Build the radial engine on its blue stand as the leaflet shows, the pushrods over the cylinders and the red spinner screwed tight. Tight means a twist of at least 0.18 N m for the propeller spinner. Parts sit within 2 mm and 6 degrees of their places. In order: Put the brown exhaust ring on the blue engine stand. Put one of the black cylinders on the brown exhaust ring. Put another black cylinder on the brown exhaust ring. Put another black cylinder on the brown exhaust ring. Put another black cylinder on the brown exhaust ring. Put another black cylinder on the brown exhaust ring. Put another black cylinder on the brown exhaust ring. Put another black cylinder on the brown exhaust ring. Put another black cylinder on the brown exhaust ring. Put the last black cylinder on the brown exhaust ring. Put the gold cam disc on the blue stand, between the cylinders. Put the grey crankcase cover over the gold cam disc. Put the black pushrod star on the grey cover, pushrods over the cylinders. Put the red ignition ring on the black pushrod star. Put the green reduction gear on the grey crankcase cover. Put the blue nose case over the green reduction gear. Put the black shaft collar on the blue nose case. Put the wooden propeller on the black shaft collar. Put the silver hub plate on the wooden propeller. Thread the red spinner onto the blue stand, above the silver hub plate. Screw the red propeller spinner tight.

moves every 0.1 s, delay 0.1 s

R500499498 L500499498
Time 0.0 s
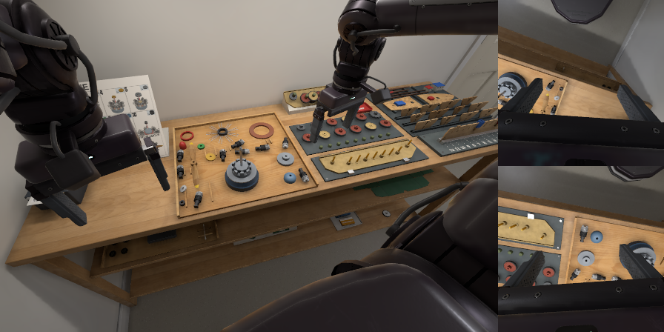C548 R556592363500600500414500450110e593506299 L454570295500600500414500450110e428480218 E470548

R500496498 L500497498
R500489498e498491502 L500490499e501491502
R499481499e498482502 L499481499e501482502
R499476499e498478502 L499477498e501479502
R500477498e498479501 L500478497e501480502
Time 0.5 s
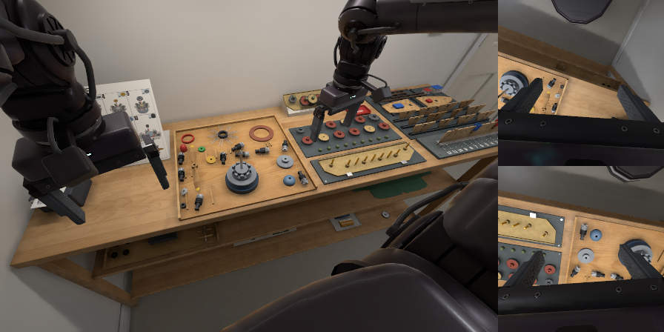C548 R556591363500600500414500450110e593505299 L454569295500600500414500450110e429480218 E470548

R500481498e499481502 L500482498e500481503
R500490498e499487503 L500490499e499486505
hold
hold
L499499498
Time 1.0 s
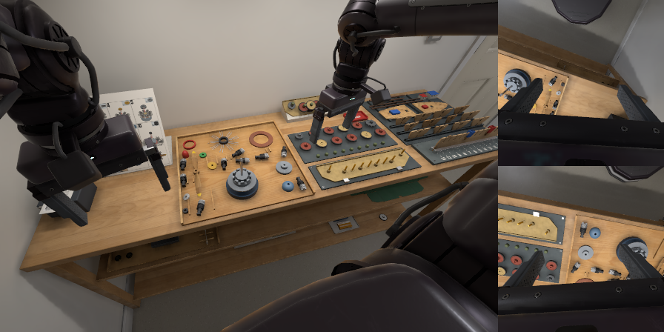C548 R556593363500600500414500450110e593506299 L454570295500600500414500450110e428480219 E470548

hold
hold
hold
R501499499
R503500498500499501500
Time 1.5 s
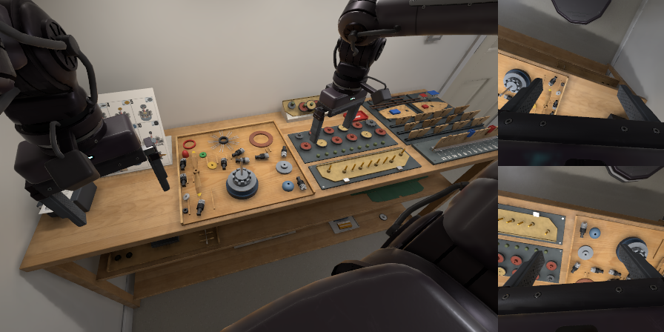C548 R556592363500600500414500450110e593506299 L454570295500600500414500450110e428480218 E470548

R504501497500499502500
R506502496500498503500
R507503496500497503500
R507504495500497504500
R507506494500496505500
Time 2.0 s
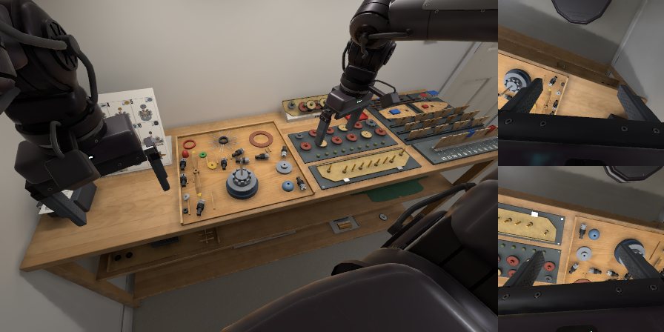C548 R559594362495600499416496446110e597508297 L454570295500600500414500450110e428480218 E470548

R507508493500495506500e515516496
R505510492500494506500e516519496
R503513492500493507500e515520496
R499515491500492508500e514522497
R495516490500490509500e514524498
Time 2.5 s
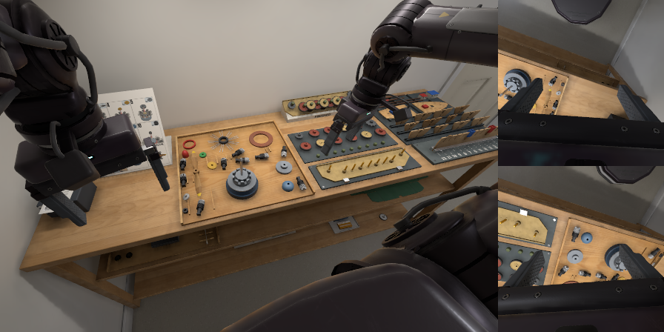C548 R562601358481598497425484436110e607519293 L454570295500600500414500450110e428480218 E470548

R490517489500488509500e512527501
R485519488501486510500e510529502
R479520488501484510500e508531505
R473518488502483511500e506532507
R468517487503481511500e503533509
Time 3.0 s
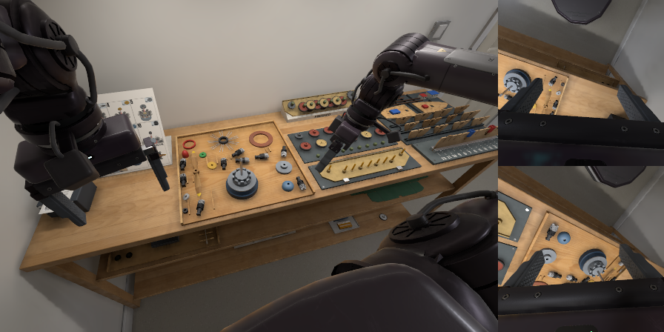C548 R552613353464593491450472418110e612535294 L454570295500600500414500450110e428480218 E470548

R463515487504479511500e500532512
R458513486504477511500e496531517
R455510485505476511500e491528520
R453508484507474510500e488526521
R452504484509473510500e484522523 Le501500503
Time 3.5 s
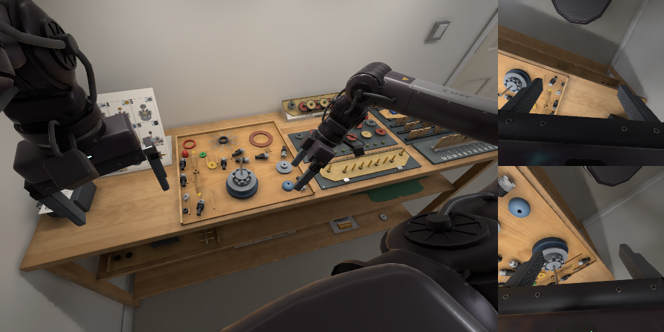C548 R529620346452585479498475403110e609551302 L454570295500600500414500450110e428480218 E470548

R453501483509472509500e481518524
R454498482510471508500e478511526
R458498481511471507500e477505525
R462496483512471506500e475501525
R466495483512471505500e473496526
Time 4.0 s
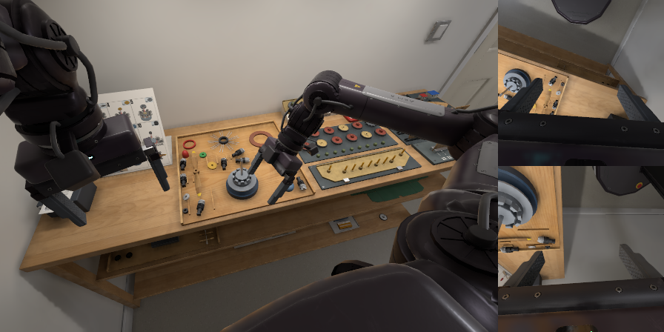C548 R505620337454583469553498415110e598556316 L454570295500600500414500450110e428480218 E470548

R471494484513471503500e472491524
R476494486514472502500e474487521
R481495489514473501500e475483518
R485495491513474500500e474479515
R490495494513476498500e476479513
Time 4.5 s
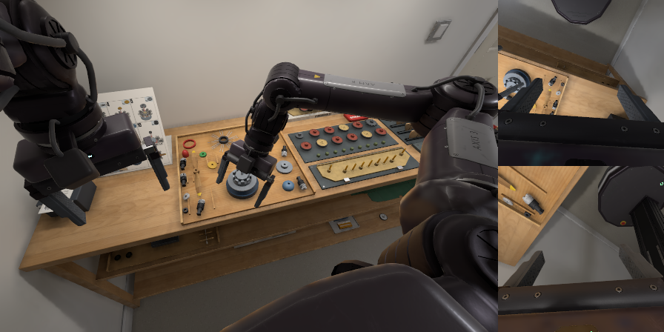C548 R492617330469590470589516457110e584547326 L454570295500600500414500450110e429480218 E470548

R494495497513477497500e477478510
R497495500512478497500e478476507
R499495502512480496500e480474504
R501495504511483496500e482476502
R503494505510484495500e484478501
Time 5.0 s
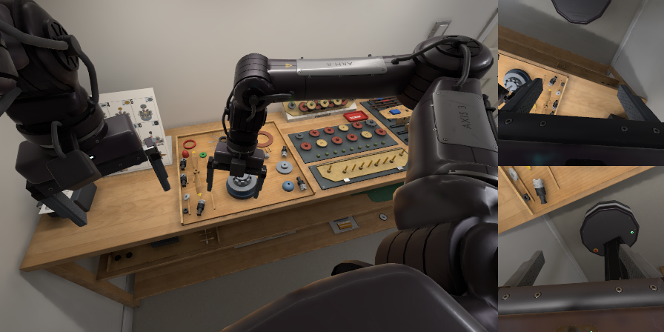C548 R491615331485597482599515500110e573534329 L454570295500600500414500450110e429480218 E470548

R505494506510486495500e485478499
R505495507509488495500e487480498
R505494507507490496500e489482497
R505494507506492496500e491485497
R505495505505493496500e492489498
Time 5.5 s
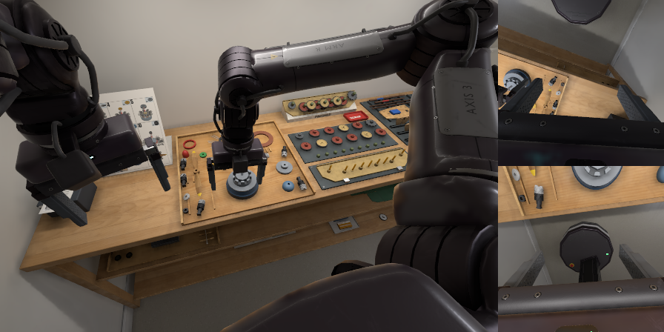C548 R494612336497600495597504524110e567524328 L454570295500600500414500450110e429480218 E470548

R504496504504495497500e493490498
R502497502503497498500e495494499
R501498501502498499500
hold
hold
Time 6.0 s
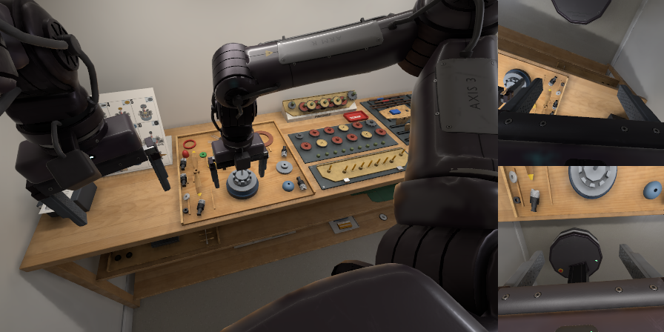C548 R495611338500600500595500530110e566521327 L454570295500600500414500450110e429480218 E470548

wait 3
R499498497
hold
hold
R500499498
hold
hold
B505498494
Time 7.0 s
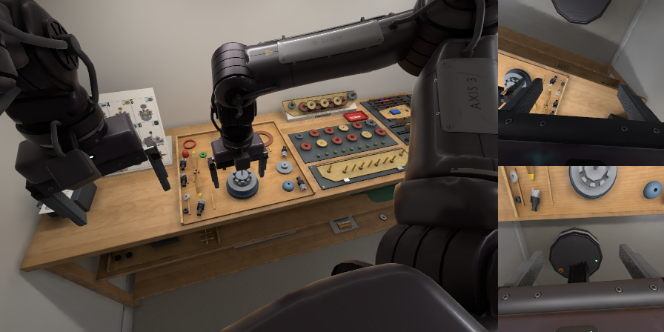C548 R495610337500600500596500530110e566521327 L454570295500600500414500450110e429480218 E470548

B513495485
B521492474
B529488465
B536485457
B541483451
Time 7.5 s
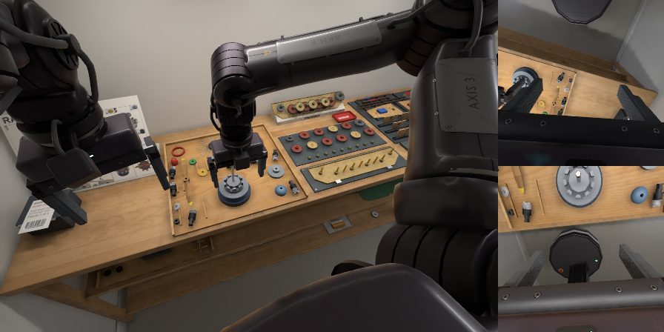C548 R495610339500600500596500530110e567521330 L454570296500600500414500450110e429481224 E470548

B544482446
B545480444
B545480444
B543481447
B540483451
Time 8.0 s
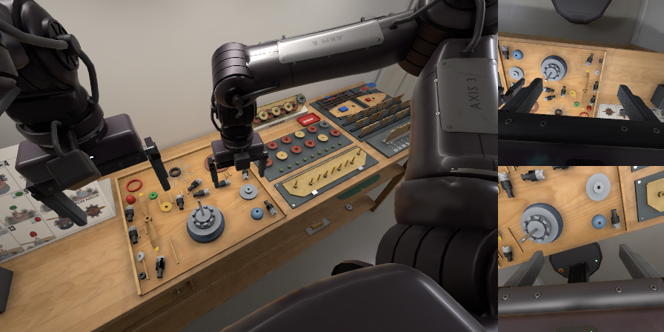C548 R495610337500600500596500530110e568521328 L454570294500600500414500450110e429480222 E470548

B535486457
B528489464
B521492474
B513495485
B505498494
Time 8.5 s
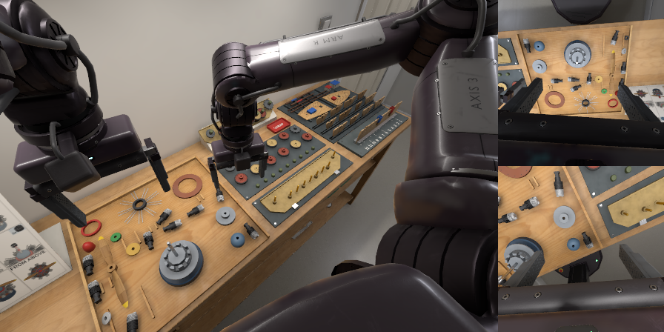C548 R495611337500600500596500530110e566521326 L454570294500600499414500450110e428480217 E470548

hold
hold
R500500499
hold
hold
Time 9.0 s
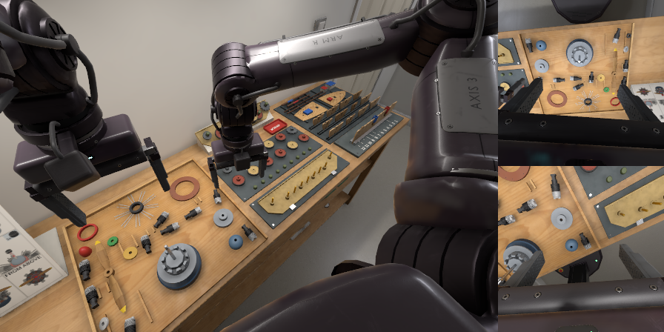C548 R495610338500600500596500530110e566521328 L454570295500600500414500450110e429480219 E470548

hold
hold
hold
hold
E503501
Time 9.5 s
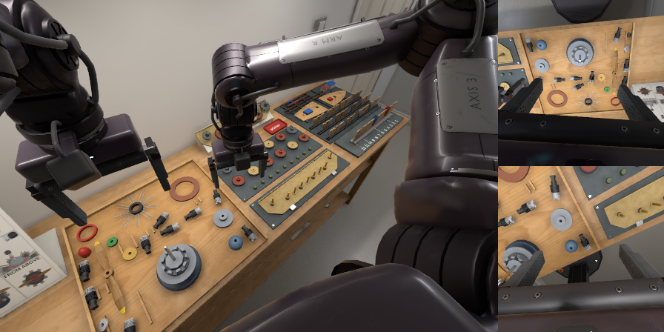C548 R495611337500600500596500530110e566521327 L454570295500600500414500450110e429480218 E470548

E520505
E550511
E583519
E609525
E619528
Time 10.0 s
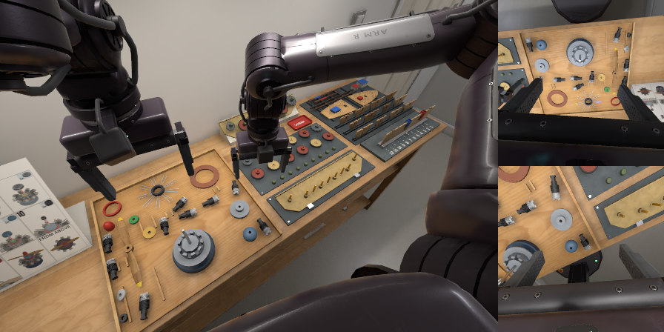C551 R521610337500600500600500506110e587520310 L471569305500600500404500471110e428479236 E483551

E613526
E589520
E555512
hold
hold
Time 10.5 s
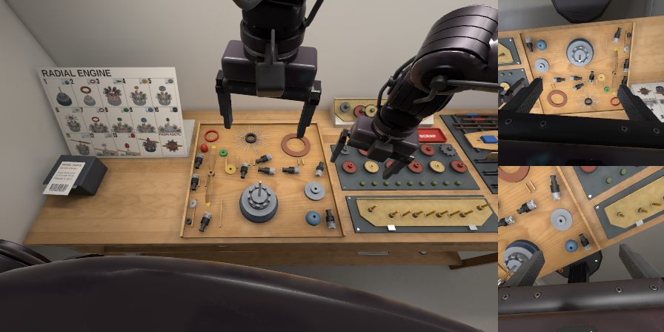C558 R570607316500600500590500457110e615518261 L510567312500600500402500521110e440477273 E512558

hold
hold
hold
hold
R495508509501498500500 L496504500500495500460e499504509
R491518519501495500500 L494508502500490500460e496507518
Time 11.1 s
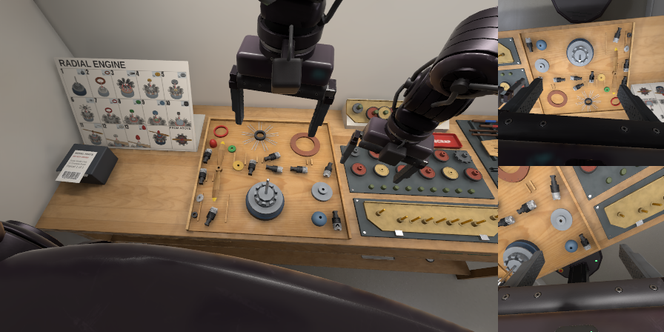C558 R571609316500600501590500457110e614518261 L511567312500600500402500520110e440478276 E513558

R488525528501494500500 L491512505500486500460e494510522
R486529534502493500500 L489514506500484500500e493511522
R486532535502492499500 L489515505500482500460
R486532535502491499500 L489515503500482500460
R485532535503491500500 L489515503500482500464e492513520
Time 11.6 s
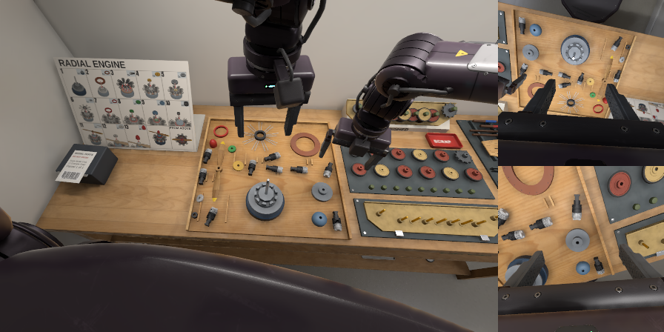C558 R565624332500600502595500469110e606523273 L507574314500600499400500492070e437482283 E513558

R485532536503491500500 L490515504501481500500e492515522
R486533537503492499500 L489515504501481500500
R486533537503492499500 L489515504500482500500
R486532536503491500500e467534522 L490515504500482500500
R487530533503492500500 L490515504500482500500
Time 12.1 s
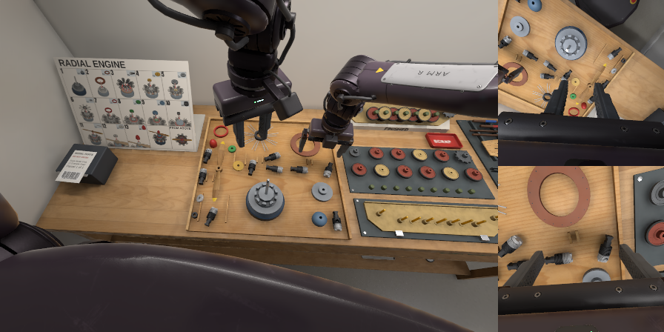C558 R557642353501600506599500485110e590535289 L502583317500600500410500457037e432488292 E513558

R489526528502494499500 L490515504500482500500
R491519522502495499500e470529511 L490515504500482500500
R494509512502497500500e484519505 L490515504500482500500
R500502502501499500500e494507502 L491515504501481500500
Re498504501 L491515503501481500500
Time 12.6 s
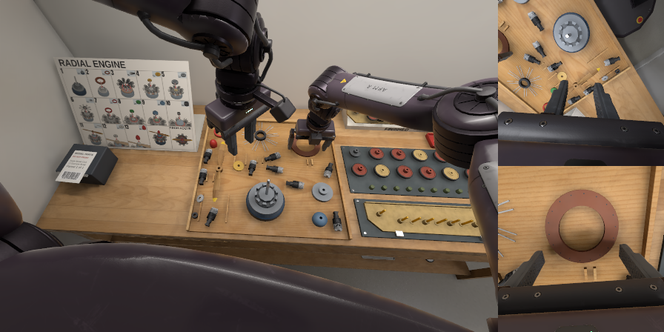C558 R553653365501600509600500494110e575549295 L496593320500600500433500426037e429494297 E513558

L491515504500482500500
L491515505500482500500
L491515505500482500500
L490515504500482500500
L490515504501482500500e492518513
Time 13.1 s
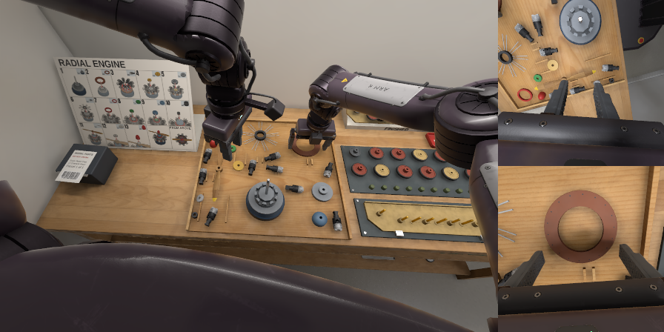C558 R553653365501600509600500494110e576550295 L491602324500600499463499407037e425500302 E513558

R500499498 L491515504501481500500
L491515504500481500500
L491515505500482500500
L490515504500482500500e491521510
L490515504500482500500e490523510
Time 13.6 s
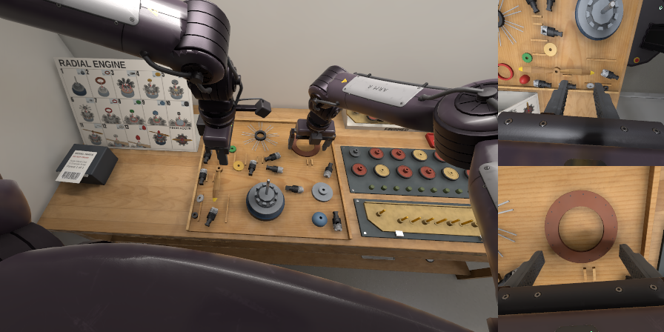C558 R553653365501600509600500494110e575550295 L485611327500600500499500400037e420510307 E513558

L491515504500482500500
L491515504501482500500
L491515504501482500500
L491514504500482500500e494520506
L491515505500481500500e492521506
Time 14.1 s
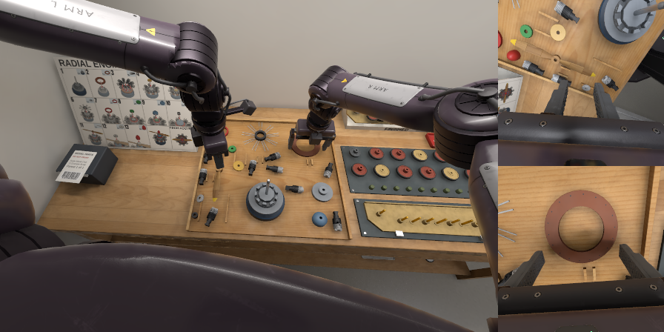C558 R553653365501600509600500494110e576550295 L480620330500600500534500406037e415519310 E513558

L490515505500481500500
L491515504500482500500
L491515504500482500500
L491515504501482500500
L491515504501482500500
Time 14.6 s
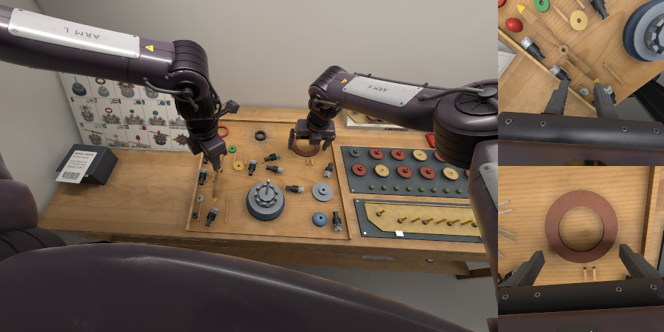C558 R553653365501600509600500494110e576550295 L474629333500600500565500424037e411526311 E513558

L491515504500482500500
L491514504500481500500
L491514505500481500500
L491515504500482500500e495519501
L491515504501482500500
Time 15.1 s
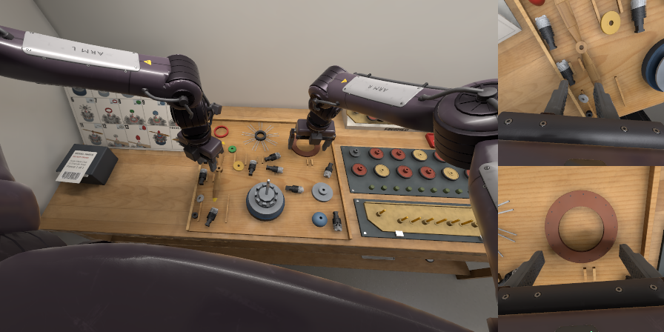C558 R553653365501600509600500494110e576550295 L469637336500600500588499452037e408533311 E513558

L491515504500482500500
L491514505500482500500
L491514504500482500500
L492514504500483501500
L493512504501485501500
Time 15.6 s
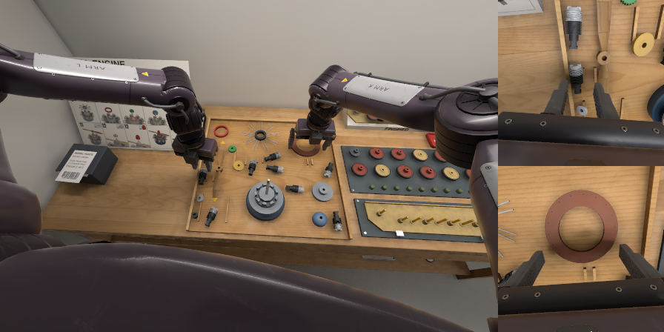C558 R553653365501600509600500494110e576549295 L464646339500600499599500485037e406540310 E513558

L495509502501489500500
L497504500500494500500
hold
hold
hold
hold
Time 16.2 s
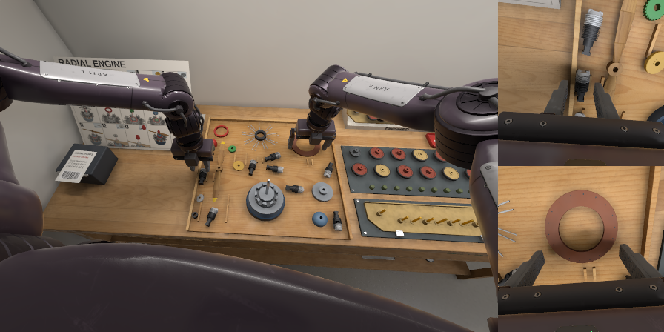C558 R553653365501600509600500494110e576549295 L462648340500600500600500495037e406541310 E513558

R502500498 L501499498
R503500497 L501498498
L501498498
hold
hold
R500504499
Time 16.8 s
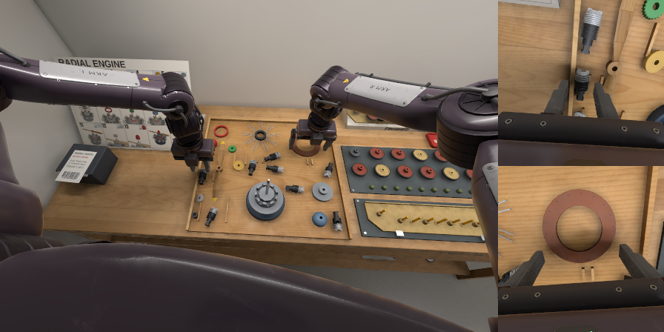C558 R554653365501600509600500494110e576549295 L462648340500600500600500495037e405541310 E513558

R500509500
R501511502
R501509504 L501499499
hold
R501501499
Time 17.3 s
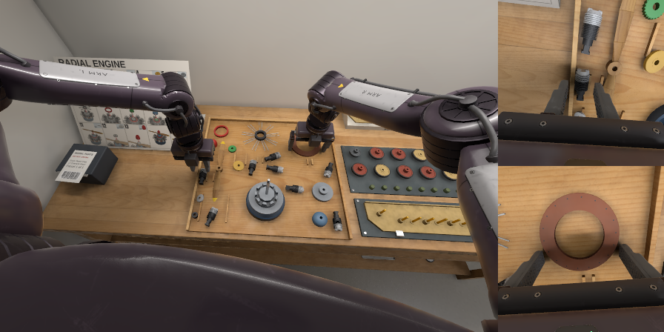C558 R554658366501600509600500494110e573554295 L462648340500600500600500495037e406541310 E513558

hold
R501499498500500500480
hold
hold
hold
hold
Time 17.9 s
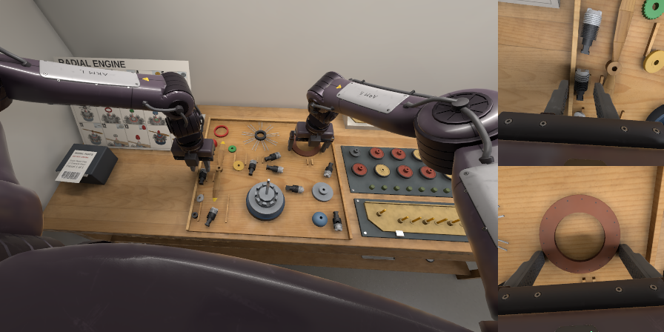C558 R554658367501600509600500494105e572554295 L462648340500600500600500495037e406541310 E513558

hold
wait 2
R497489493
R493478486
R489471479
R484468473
